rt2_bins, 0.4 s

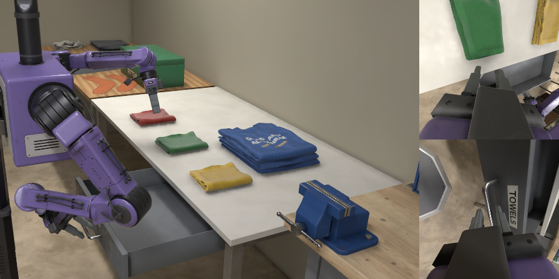R 144 -112 717, 70 0 -71, 71 0 70, 29. L 537 258 951, 8 -39 -92, -32 -88 35, 38. Base. Camera -145 -1397 1546, 46 81 -37, 88 -47 5

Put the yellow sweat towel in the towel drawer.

0 120 128 140 130 148 129 177 128 128 128 128 128 128 152 128 128 128
